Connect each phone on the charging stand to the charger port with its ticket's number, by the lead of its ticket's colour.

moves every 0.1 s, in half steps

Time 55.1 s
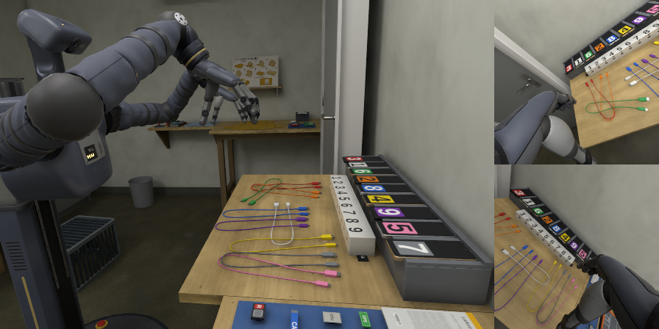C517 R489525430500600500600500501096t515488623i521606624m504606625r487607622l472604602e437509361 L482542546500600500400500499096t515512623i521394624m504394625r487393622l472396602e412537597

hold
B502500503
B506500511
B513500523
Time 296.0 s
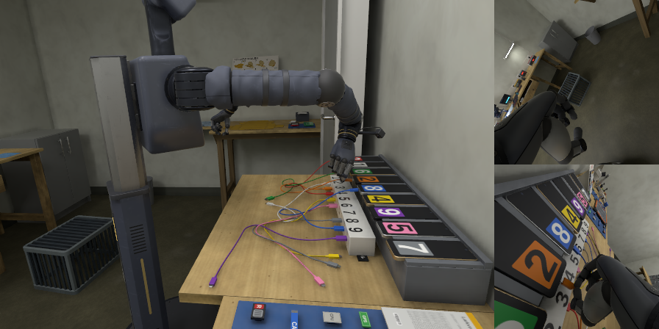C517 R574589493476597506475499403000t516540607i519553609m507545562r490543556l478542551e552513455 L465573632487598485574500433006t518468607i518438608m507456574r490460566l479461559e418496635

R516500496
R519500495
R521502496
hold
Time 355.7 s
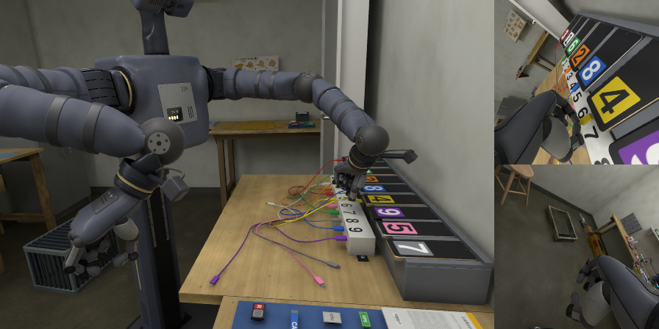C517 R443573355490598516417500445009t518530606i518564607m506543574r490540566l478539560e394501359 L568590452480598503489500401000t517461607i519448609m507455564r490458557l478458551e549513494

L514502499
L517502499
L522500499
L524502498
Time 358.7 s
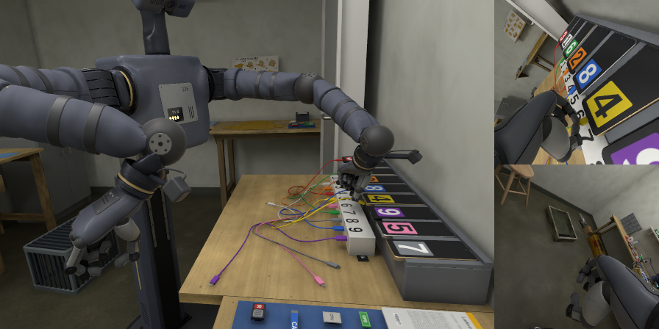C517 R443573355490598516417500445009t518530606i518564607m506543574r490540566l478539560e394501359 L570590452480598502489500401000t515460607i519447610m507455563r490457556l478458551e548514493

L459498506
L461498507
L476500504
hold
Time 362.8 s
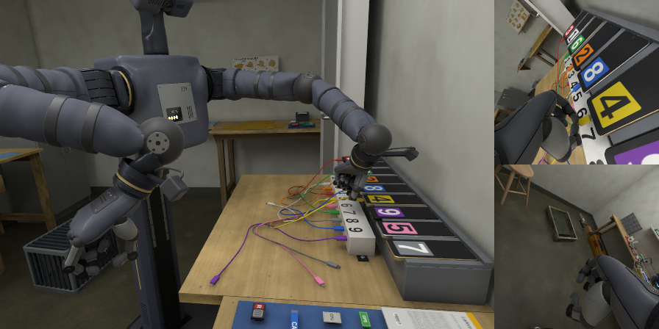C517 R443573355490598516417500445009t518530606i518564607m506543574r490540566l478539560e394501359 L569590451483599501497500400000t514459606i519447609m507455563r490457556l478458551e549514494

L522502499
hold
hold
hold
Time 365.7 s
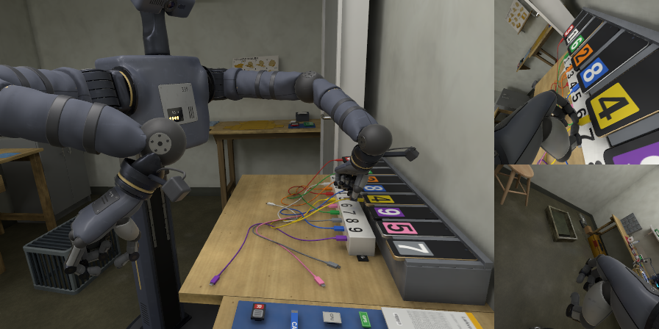C517 R443573355490598516417500445009t518530606i518564607m506543574r490540566l478539560e394501359 L569590452484599500497500400000t514459607i519447609m507455563r490457556l478458551e549513494

L518500497
L519500500
hold
hold
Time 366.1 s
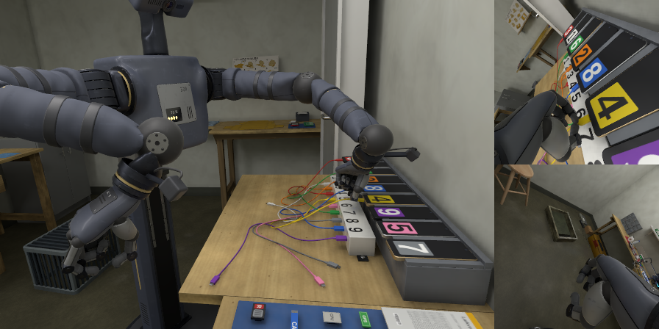C517 R443573355490598516417501445009t518530606i518564607m506543574r490540566l478539560e394501359 L569590451483599501497500400000t514459607i519447609m507455563r490457556l478458551e548514493

hold
L503500502t508475479i507527475l499500500
L491498504502500501500t507482486i505520482m499500502r500501502l500501501
L487500502t504496495i501505494m499501507r500501503l501501503
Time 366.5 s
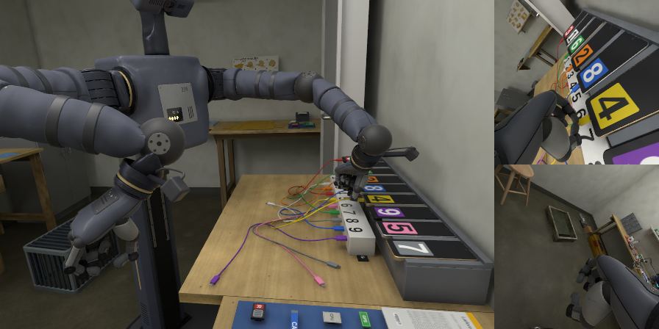C517 R443573355490598516417500445009t518530606i518564607m506543574r490540566l478539560e394501359 L569590452484599501497501400000t514459607i519447609m507455563r490457556l478458551e549513494

L490498501t503507500i499492498m500501507r500502508l501502507
L493496500t503509502i499490499r500502507l500501504
L495494501t502510503i499490501m500500502
L495484501499506502500t500504500i499496501m500500502r500500502l500500502
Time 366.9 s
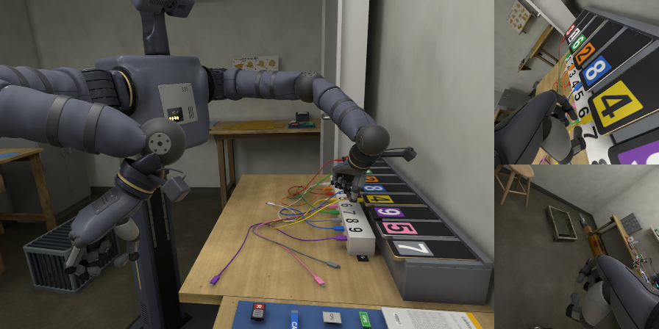C517 R443573355490598516417500445009t518530606i518564607m506543574r490540566l478539560e394501359 L567590452483599501497501400004t517467607i518439607m507456570r490460564l478460557e549513494

L493472503499510502500m500500504r500500502
L484468504501498503500t500499499i500501500m500500502
L475474503501478503500m500500502l501500501e505480508
Re500502500 L475486503499464502500e503482507
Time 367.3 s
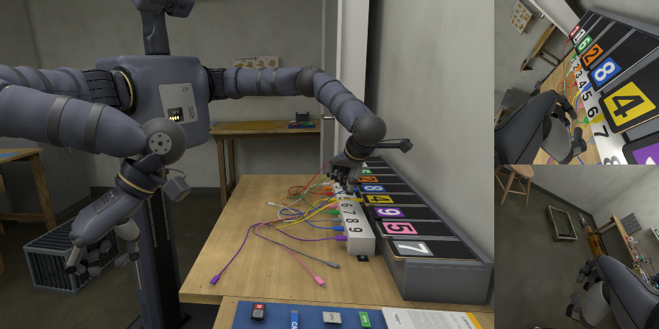C517 R443573355490598516417500445009t518530606i518564607m506543574r490540566l478539560e394501359 L565584452482598501497500400007t518469607i518437608m507457573r490460566l478460559e550508497

L478496506499458502500l501501501e504492512
L484500504499464502500
L486500503502474501500
L492500502502486501500
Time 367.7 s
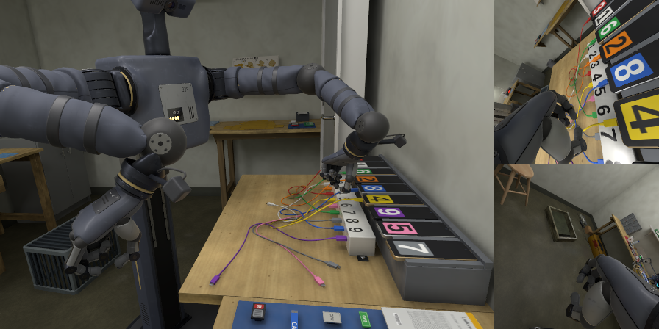C517 R444573355490598516417500445009t518530606i518564607m506543574r490540566l478539560e394502359 L560583453482598496526501403006t518468607i518437608m507457574r490460566l479461560e551507499

hold
hold
hold
hold
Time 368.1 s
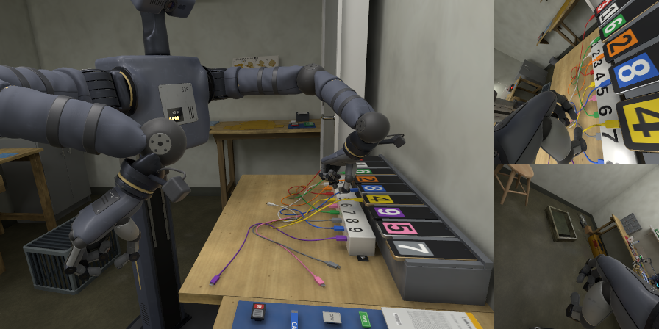C517 R443573355490598516417500445009t518530606i518564607m506543574r490540566l478539560e394502359 L560583453481598495528501404006t518468607i518437608m507457574r490460566l479461560e551508499

B500500507
B500500520
R502500501 B500500536
R505498503 L504500505 B500500549
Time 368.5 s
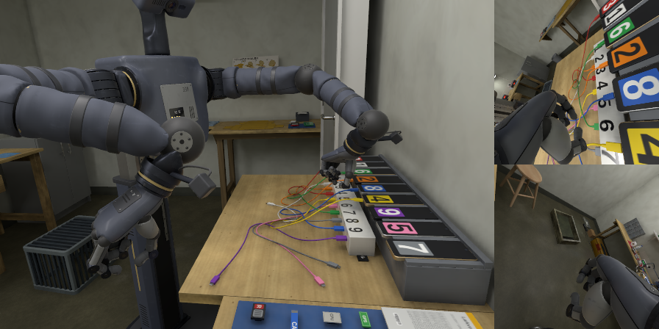C517 R451573356489598516420501440009t518530606i518564607m506543574r490540566l478539560e402502357 L561583460482598495533501406006t518468607i518437608m507457574r490460566l479461560e551508506

B500500559
B500500566
R502500501 L499500502 B500500571
B500500573
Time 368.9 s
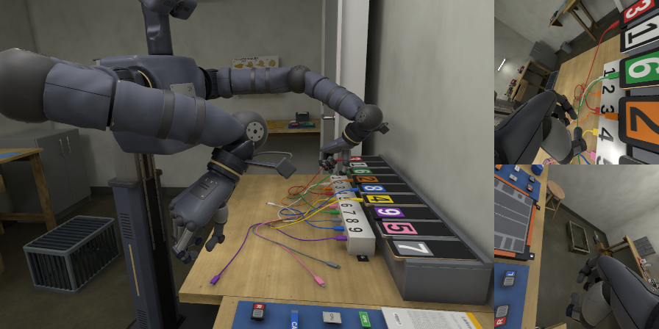C517 R478573364486598513433500426009t518530606i518564607m506543574r490540566l478539560e430502355 L566583488483598491551501414006t518468607i518437608m507457574r490460566l479461560e547508530

B500500572
B500500567
B500500560
B500500551
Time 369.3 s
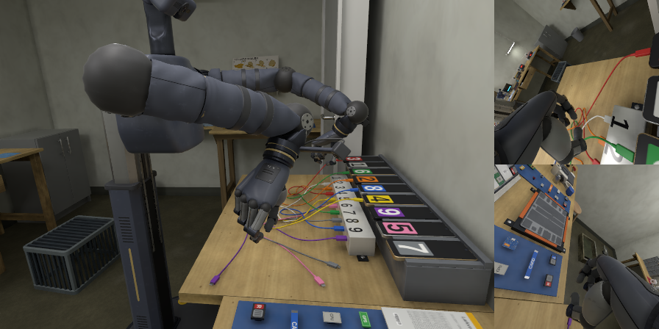C517 R505573377484598510450500413009t518530606i518564607m506543574r490540566l478539560e459502358 L565583517485598488568501426006t518468607i518437608m507457574r490460566l479461560e537508554

R497500498 B500500539
R497500498 L499498497 B500500525
B500500510
R498500496 L499498495
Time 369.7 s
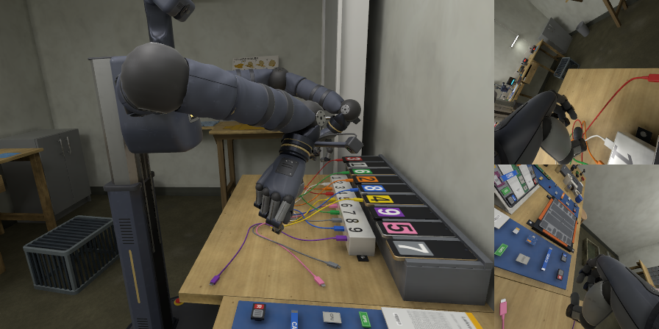C517 R514573384483598508457500410009t518530606i518564607m506543574r490540566l478539560e470502361 L563583528486598486574501432006t518468607i518437608m507457574r490460566l479461560e532508563

hold
hold
hold
L501502503
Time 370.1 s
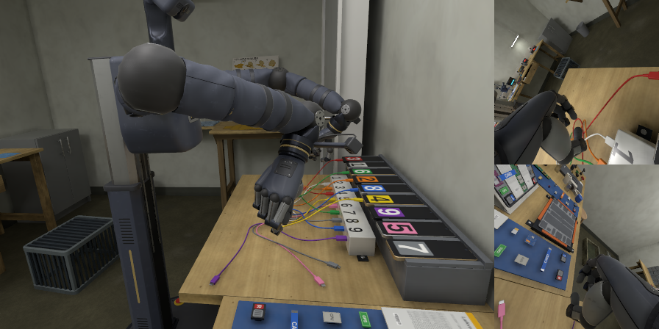C517 R513573383483598508457500410009t518530606i518564607m506543574r490540566l478539560e469502361 L562583527486598486573501432006t518468607i518437608m507457574r490460566l479461560e532508562

hold
hold
hold
L492502493500492500500
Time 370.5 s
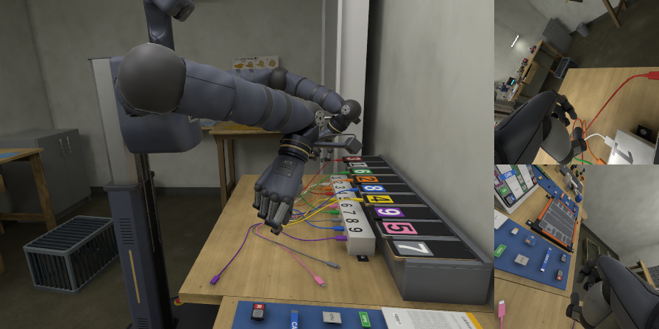C517 R513573383483598508457500410009t518530606i518564607m506543574r490540566l478539560e469502361 L562583527486598486574501433006t518468607i518437608m507457574r490460566l479461560e532508562

L481504484500480500500
L469508474500466500500
L459512464500454500500
L451514454500446500500
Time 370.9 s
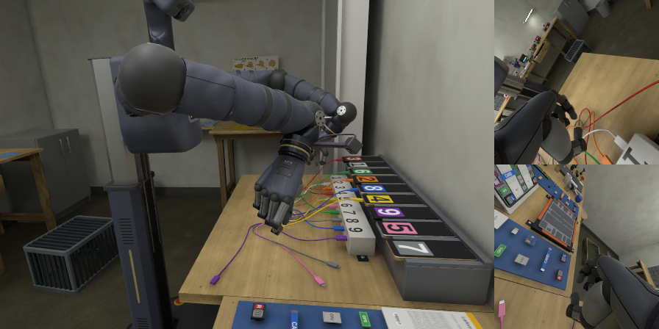C517 R513573383483598508457500410009t518530606i518564607m506543574r490540566l478539560e469502361 L555585520491598484590501456006t518468607i518437608m507457574r490460566l479461560e531509565

L446516449498440499500
L445516448498438499500
L444516450497438501500
L444516450497438501500
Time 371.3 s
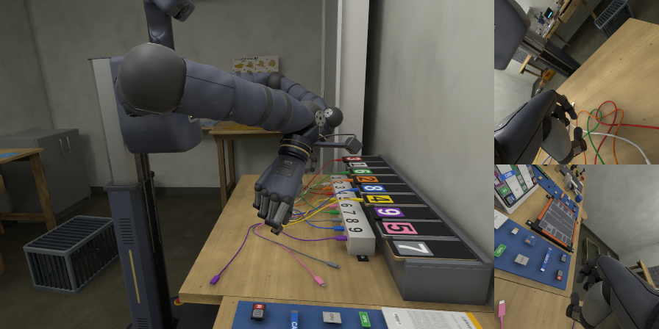C517 R513573383483598508457500410009t518530606i518564607m506543574r490540566l478539560e469502361 L543589509500598481600500501006t518468607i518437608m507457574r490460566l479461560e529512573

L445516448500438500500e487500537
L445516448500440500500e490496529
L445514448498440499500e490498524
Re500498500 L446514449498440499500e491492523
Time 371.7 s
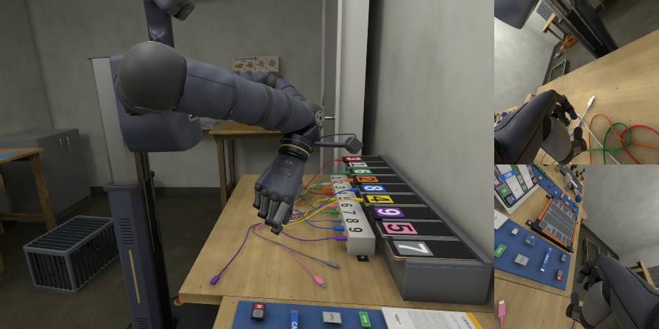C517 R513573383483598508457500410009t518530606i518564607m506543574r490540566l478539560e469501361 L533592499508598484592500540006t518468607i518437608m507457574r490460566l479461560e527511580

L451516454498444499500
L462518463498452499500
L473514472498460499500
L483520485497470501500
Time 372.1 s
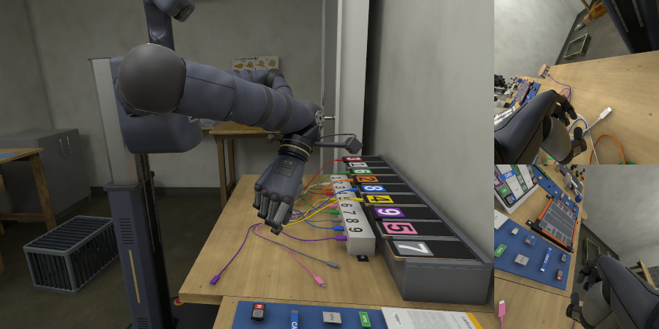C517 R513573383483598508457500410009t518530606i518564607m506543574r490540566l478539560e469502361 L525595491513598487571499571006t518468607i518437608m507457574r490460566l479461560e527508580

L492520493497478501500
hold
L500504500500496500500
hold
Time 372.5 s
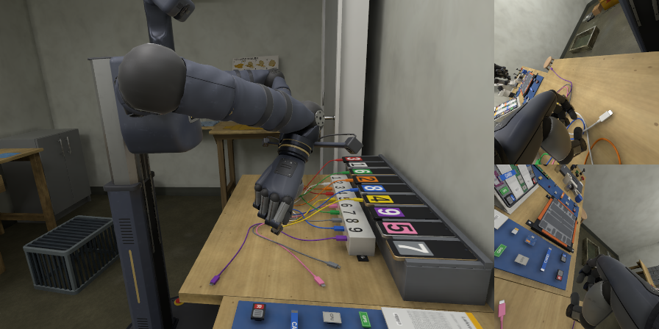C517 R513573383483598508457500410009t518530606i518564607m506543574r490540566l478539560e469502361 L524598490514598488563500578006t518468607i518437608m507457574r490460566l479461560e527508579

hold
L492508505500510500500t500501500i500499500
L486520508500520500500
L482532510498526499500
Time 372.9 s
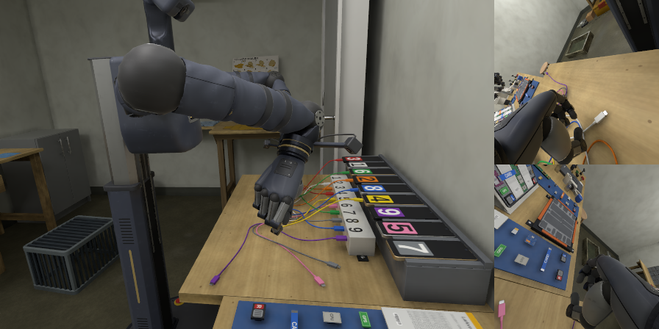C517 R513573383483598508457500410009t518530606i518564607m506543574r490540566l478539560e469502361 L522601491513598486570500571007t518469607i518437608m507457574r490460566l479461560e527511579

L480540509498526499500
L486538508500518500500
L493528503
L498520499
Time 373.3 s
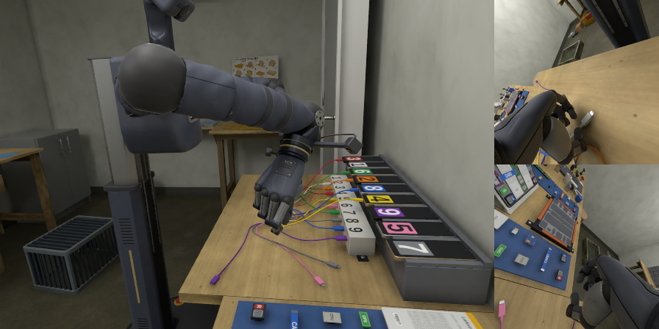C517 R513573383483598508457500410009t518530606i518564607m506543574r490540566l478539560e469502361 L519608492512598485577501563008t518469607i518436608m507457574r490460566l479461560e527518578

L500516500
L502508501
hold
hold
Lt500496500i500504500
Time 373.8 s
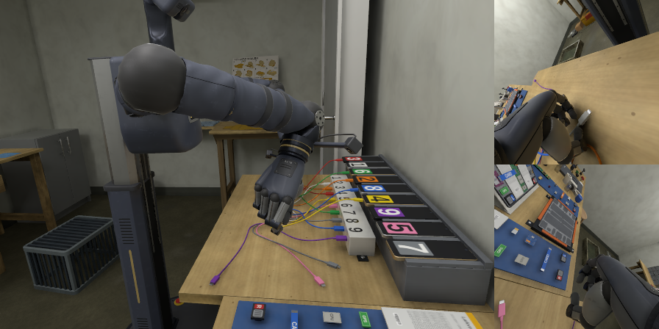C517 R513573383483598508457500410009t518530606i518564607m506543574r490540566l478539560e469502361 L519610492512598485577500564007t518469607i518437608m507457574r490460566l479461560e527519578

Lt500495500i501505500
Li501505500
Li501505500
Li500505500
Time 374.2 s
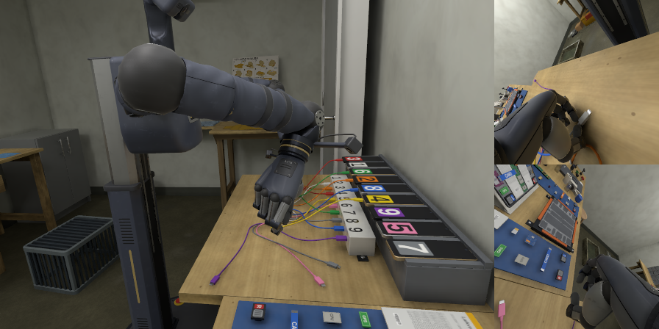C517 R513573383483598508457500410009t518530606i518564607m506543574r490540566l478539560e469502361 L519610492512598485577500564000t518464607i519443608m507457574r490460566l479461560e527519578

Lt500499500i500505500
Lt500498500i501505500
Lt500497500
Lt500496499i500502499
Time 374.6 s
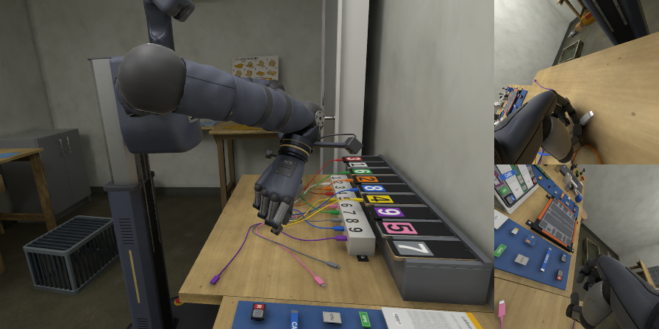C517 R513573383483598508457500410009t518530606i518564607m506543574r490540566l478539560e469502361 L519610492512598485577500564000t518462607i520448609m507457574r490460566l479461560e527519578

Lt500500499i500501499
Lt501490494i502511493m500500498r500500498l500500498
Lt503481487i504518486m500500497r500500497
Lt503482488i504517487m500500497r500500497l501500497
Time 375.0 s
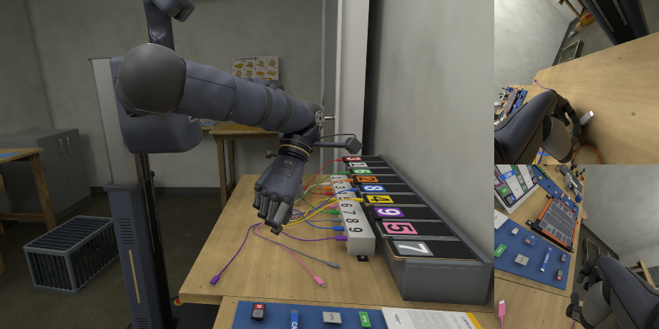C517 R513573383483598508457500410009t518530606i518564607m506543574r490540566l478539560e469502361 L519610492512598485577500564000t518462607i519448608m507456572r490460564l479461558e527519578

Lt502487492i503513491m500500497r500500497l501499497
Li503512492m500500497r500500497
Lm500500497r500500497l500500498
Lm500500497r500500497l500500498
hold
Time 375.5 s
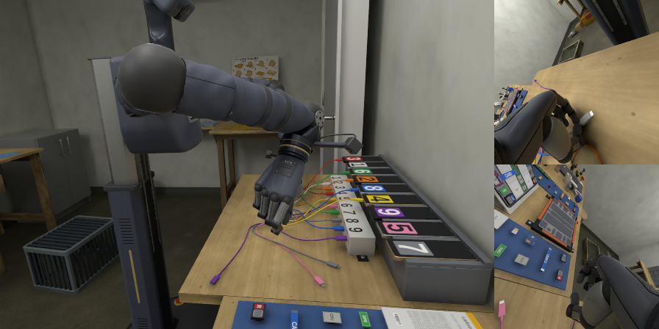C517 R513573383483598508457500410009t518530606i518564607m506543574r490540566l478539560e469502361 L519610492512598485577500564000t518462607i519449608m507456567r490460560l479460554e527519578

Lm500500497r500499497l500499498
hold
Lm500500497r500499498l500499498
hold
hold
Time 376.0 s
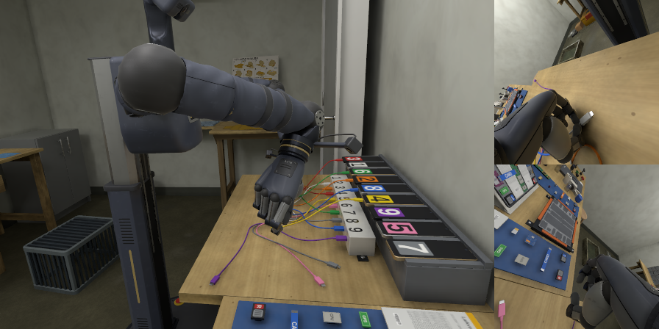C517 R513573383483598508457500410009t518530606i518564607m506543574r490540566l478539560e469502361 L519610492512598485577500564000t518462607i519449608m507456563r490459557l478459551e527519578

L500482500m500499499r500499499l500499499
L500462500500502500500
L501444505501508498500
L503440514501516498500r499499499
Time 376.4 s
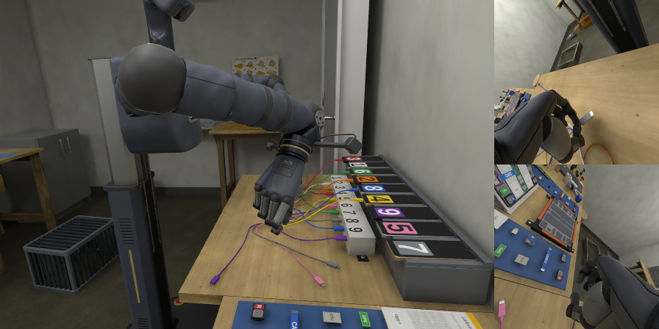C517 R513573383483598508457500410009t518530606i518564607m506543574r490540566l478539560e469502361 L519603493512598485579500562000t518462607i519449608m507455563r490458556l478458551e527514579

L511454525500528500500
L514474534501542503500
L518486541502550501500t502484489i503514489r500499500
L518488544502554501500t502482487i504517487
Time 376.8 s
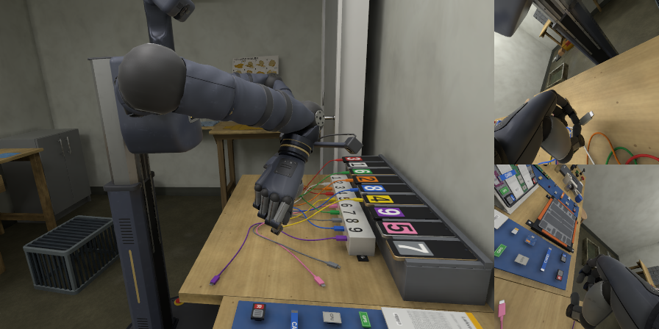C517 R513573384483598508457500410009t518530606i518564607m506543574r490540566l478539560e469502361 L523595501506598482595500532000t518462607i519449608m507455563r490457556l478458551e526513582

L517486545500556500500t503479485i505519485
L517486545500556500500t503477483i505521482
L517486545501556498500t504475481i506523480
L520488545503556499500t504474479i506523478
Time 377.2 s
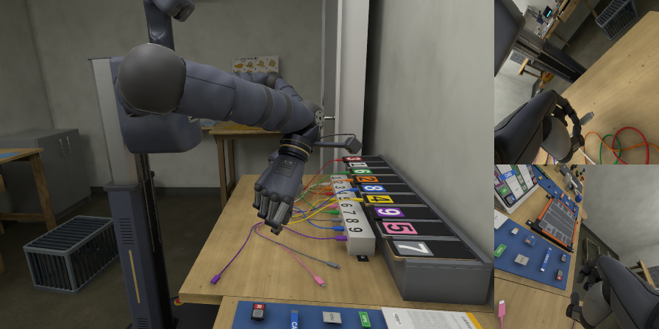C517 R513573383483598508457500410009t518530606i518564607m506543574r490540566l478539560e469502361 L526592511498598480599499489000t517462607i519449609m507455563r490457556l478458551e527511580

L521488543502556501500
L523488544502556501500e508478484
L526488541501556498500
L532490540501556498500
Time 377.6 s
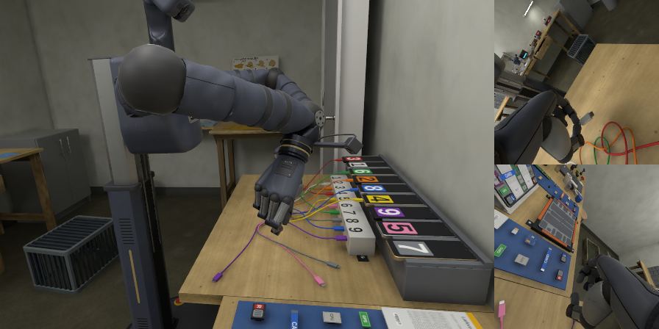C517 R513573383483598508457500410009t518530606i518564607m506543574r490540566l478539560e469502361 L532589520491598483586499449000t517462607i519449609m507455563r490457556l478458551e528508577

L538492537500554500500t505472478i507525477
L544494536502554501500t504474480i506523479
L547494535503554499500t505472477i507525476
L549494534501556498500t504474480i506524479
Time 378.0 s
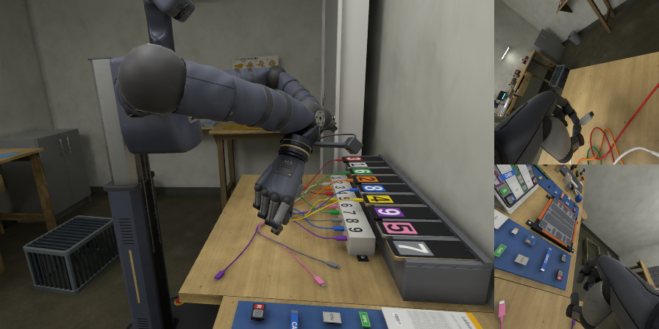C517 R513573383483598508457500410009t518530606i518564607m506543574r490540566l478539560e469502361 L541588528484598489558500419000t517462607i519448609m507455563r490457556l478458551e529506573

L551496531500556500500t505472477i507525476
L551498528500554500500
L556500524501552498500
L560500520501552498500t505474479i507525478
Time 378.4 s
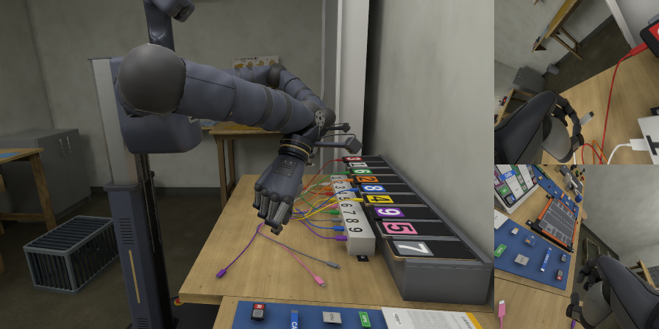C517 R513573383483598508457500410009t518530606i518564607m506543574r490540566l478539560e469502361 L553588534481598496521500402000t517462608i519448609m507455563r490457556l478458551e530504571

L563500515501552498500t504477483i506522482e504486481
L564504510500548500500t504475481i506523480
L568508503500538500500t505473478i507525477
L567512501501528498500t505472476i507526475
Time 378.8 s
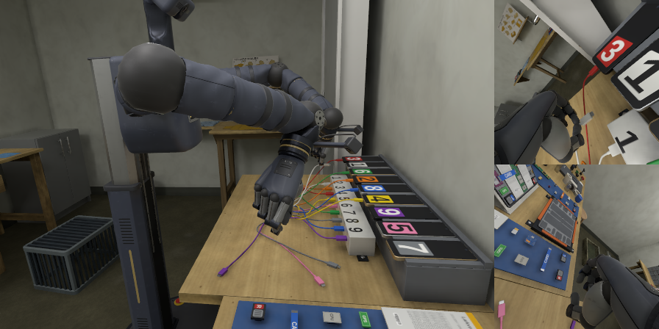C517 R513573383483598508457500410009t518530606i518564607m506543574r490540566l478539560e469502361 L568589536480598502489500401000t517462608i519449609m507455563r490457556l478458551e531503566

L558510497499516497500
L543508495498506499500
L523504497t505473478i507525477
L505502499t504477482i506522481m500499499r500499499
